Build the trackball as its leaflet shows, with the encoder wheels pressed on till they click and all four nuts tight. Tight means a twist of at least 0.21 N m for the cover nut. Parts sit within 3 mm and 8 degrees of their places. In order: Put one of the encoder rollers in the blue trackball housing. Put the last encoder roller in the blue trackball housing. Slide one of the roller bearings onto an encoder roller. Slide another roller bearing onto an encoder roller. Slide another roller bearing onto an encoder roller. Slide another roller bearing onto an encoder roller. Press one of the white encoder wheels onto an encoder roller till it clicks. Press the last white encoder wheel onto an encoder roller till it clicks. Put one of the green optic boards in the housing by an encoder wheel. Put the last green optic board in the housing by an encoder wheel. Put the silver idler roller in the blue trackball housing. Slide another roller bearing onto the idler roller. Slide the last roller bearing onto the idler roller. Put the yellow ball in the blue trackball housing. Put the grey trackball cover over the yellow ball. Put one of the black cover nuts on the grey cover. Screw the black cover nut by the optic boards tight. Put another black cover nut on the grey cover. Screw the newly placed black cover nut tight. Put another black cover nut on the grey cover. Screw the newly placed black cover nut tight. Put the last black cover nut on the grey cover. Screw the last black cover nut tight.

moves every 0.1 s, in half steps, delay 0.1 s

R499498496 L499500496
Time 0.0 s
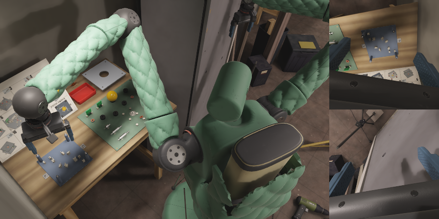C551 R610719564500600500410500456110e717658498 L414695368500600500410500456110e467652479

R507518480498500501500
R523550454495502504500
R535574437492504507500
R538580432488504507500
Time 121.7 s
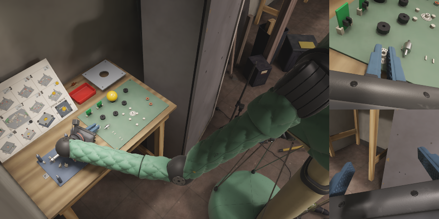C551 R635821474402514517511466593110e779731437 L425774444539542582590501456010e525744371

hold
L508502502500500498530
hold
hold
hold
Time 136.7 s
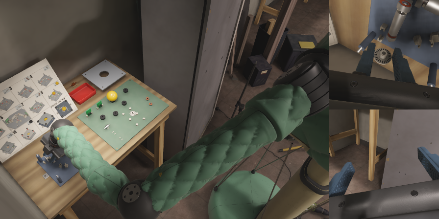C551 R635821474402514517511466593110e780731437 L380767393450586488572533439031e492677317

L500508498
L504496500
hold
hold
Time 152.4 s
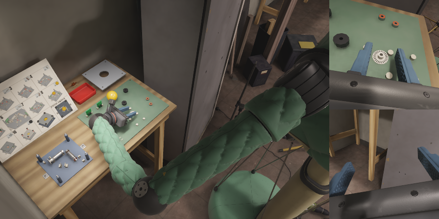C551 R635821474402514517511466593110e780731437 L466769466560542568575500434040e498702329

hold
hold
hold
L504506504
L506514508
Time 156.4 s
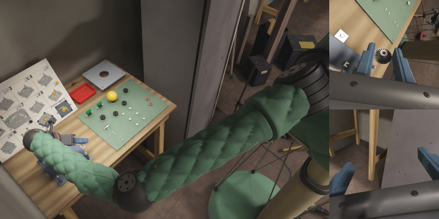C551 R635821474402514517511466593110e780731437 L419753407561568540578441480031e487674323

L478502463442472495500
L486506473442472497500
L489514479442468499500
L493522484446470503500
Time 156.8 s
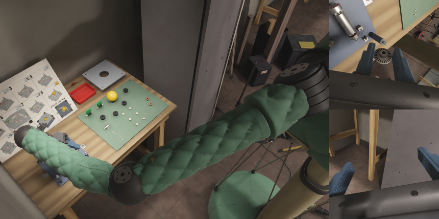C551 R635821474402514517511466593110e780731437 L413754398558579520575438523031e485672327

L497524490454474505500e490504527
L502522494464480504500e491504525
L502522496470482506500e489504525
L502526496472484506500e494512526
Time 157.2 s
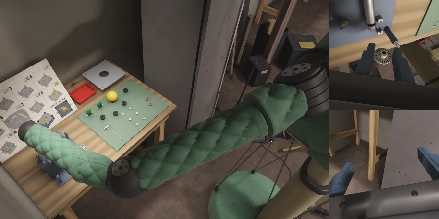C551 R635821474402514517511466593110e780731437 L411760395554584502567455559031e483672332

L502540496478486503500e496524532
L504550498484490503500
L502536500490494503500
hold
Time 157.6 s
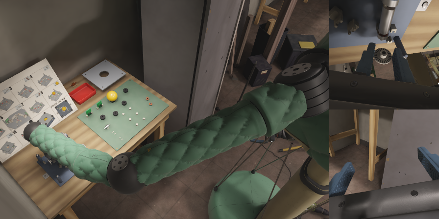C551 R635821474402514517511466593110e780731437 L411770395552585494562466571031e482676336

hold
hold
hold
L506504500
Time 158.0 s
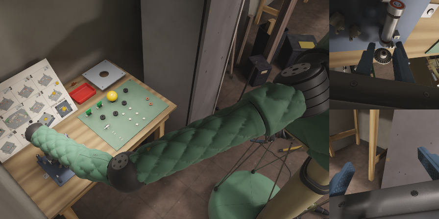C551 R635821474402514517511466593110e780731436 L411770395552585494562467571031e482676336

L506512502502500502500
L504512502
L502506502
hold
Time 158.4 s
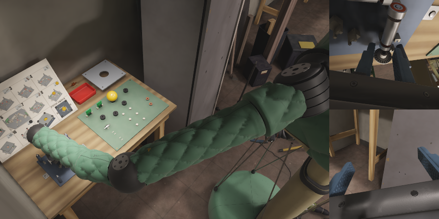C551 R635821474402514517511466593110e780731437 L411773395551586495562467571031e482677336

hold
hold
hold
L502496502
L500496502
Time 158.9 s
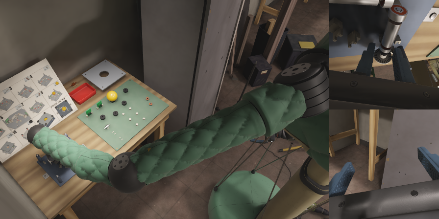C551 R635821474402514517511466593110e780731437 L411773395551586495562467571031e482677337

L498496504
L496494504
L496494504
L498494502
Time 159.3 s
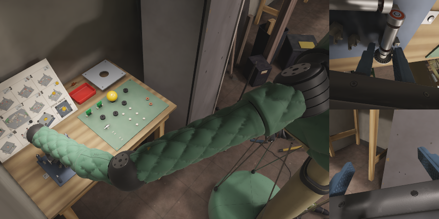C551 R635821474402514517511466593110e780731437 L410773396551586495562467571031e482677338

L498496504
L498496504
hold
hold
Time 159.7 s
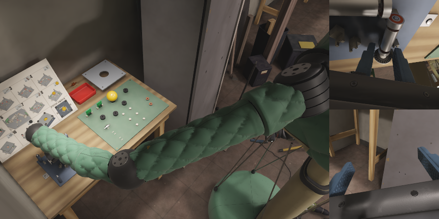C551 R635821474402514517511466593110e780731437 L409773396551586495562467571031e482678339

L502496502500500500506
hold
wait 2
L502494500
L500486498
